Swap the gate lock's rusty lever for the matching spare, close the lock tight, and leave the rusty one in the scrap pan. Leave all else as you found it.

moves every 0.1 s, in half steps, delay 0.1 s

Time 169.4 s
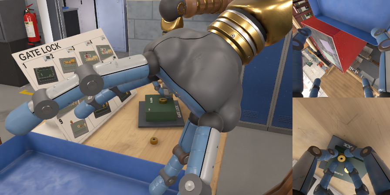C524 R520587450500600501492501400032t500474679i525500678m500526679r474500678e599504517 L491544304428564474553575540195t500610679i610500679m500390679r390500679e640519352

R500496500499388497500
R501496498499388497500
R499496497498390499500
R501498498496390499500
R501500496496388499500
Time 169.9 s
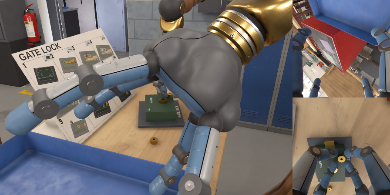C524 R520587450500600501583501445032t500474679i525500678m500526679r474500678e579487530 L491544304428564474553575540195t500610679i610500679m500390679r390500679e640519352

R501502496498388499500t500502499i499500499m500498499r501500499
R501502498498390499500t500505498i494500497m500494497r506500497
R499502497498412499500t500504500i497500500m500496500r503500500
R499500497498456499500t500503501r502500502
Rt500503501i499500502m500499502r501500502
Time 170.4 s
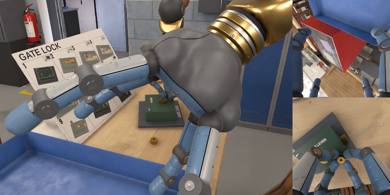C524 R520588450500600500597500525023t500479678i522500678m500522678r478500678e565472532 L491544304428564474553575540195t500610679i610500679m500390679r390500679e640519352

R503498499500500500500i497500501m500497501r504500501
Rt500499500i499500500m500499500r501501500
Rt500504498i495500497m500494497r506501497
Rt500508496i490500494m500489494r511501494
hold
